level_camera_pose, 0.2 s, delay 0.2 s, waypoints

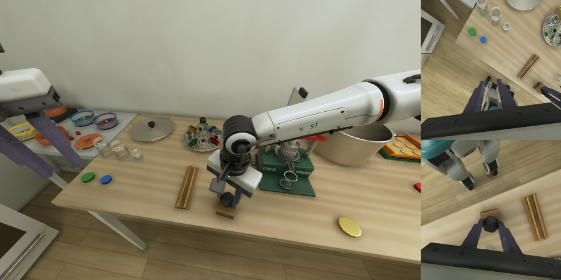R 54 430 210, 0 100 0, -78 0 62, 44. L -301 224 179, 0 100 0, 82 0 57, 36. Base. Head 0 41. Camera 501, 0 66 75, 100 0 0
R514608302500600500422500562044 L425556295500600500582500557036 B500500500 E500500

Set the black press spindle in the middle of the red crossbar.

R515593303500600500422500563038 E499500
